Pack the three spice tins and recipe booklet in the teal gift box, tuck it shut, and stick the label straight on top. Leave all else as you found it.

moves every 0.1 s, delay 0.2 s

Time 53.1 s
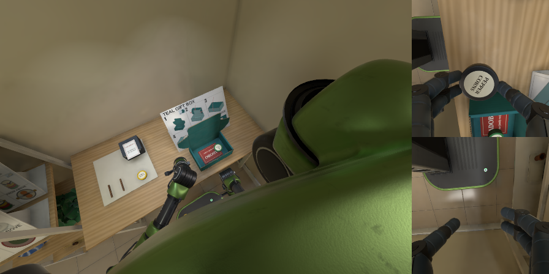C562 R540761281500600500448500586060t500461645i512538646m488538646e558647239 L472702303494600506462492592049t500532645i512466646m488467646e442655207

L555494544498510499500
L550497549498510498500
L545501554498511498500
L538505555498513497500
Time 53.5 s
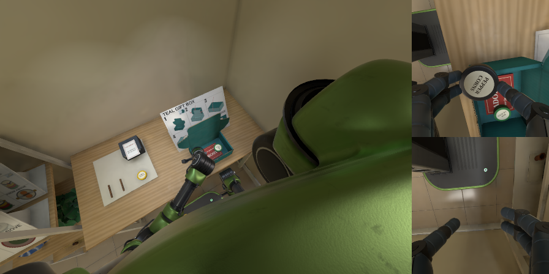C562 R540761281500600500448500586060t500461645i512538646m488538646e558647239 L492699315495600504473495596049t500532645i512466646m488467646e453654225

L530509553498515497500
L520510542498514497500
L510507525
hold
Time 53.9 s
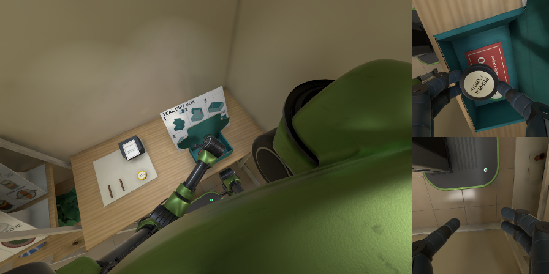C562 R540761280500600500448500586060t500461645i512538646m488538646e558647238 L506701333498600501486498599049t500532645i512466646m488467646e463650242

hold
L499499499
hold
hold
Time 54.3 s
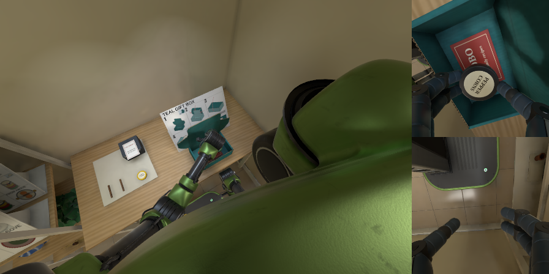C562 R540761280500600500448500586060t500461645i512538646m488538646e558647238 L509703339499600500494500600049t500532645i512466646m488467646e466647247

hold
hold
L498500499
hold
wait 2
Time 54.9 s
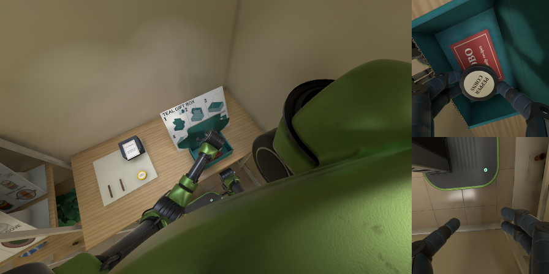C562 R540761280500600500448500586060t500461645i512538646m488538646e558647238 L509703340500600501494499600049t500532645i512466646m488467646e466647247

hold
L500515499500501500500
L500532499t500479495i500518496
L499547499
L499551499
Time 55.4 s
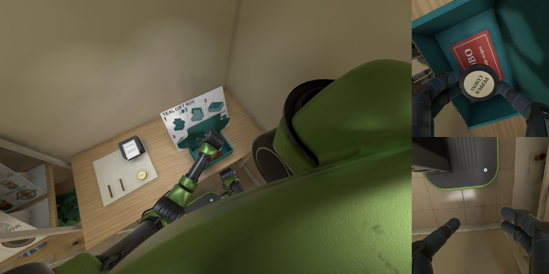C562 R540761280500600500448500586060t500461645i512538646m488538646e558647238 L509704340500600501494499600049t500532645i512466646m488467646e466647247

L499545499
L499535499
L500520499
hold
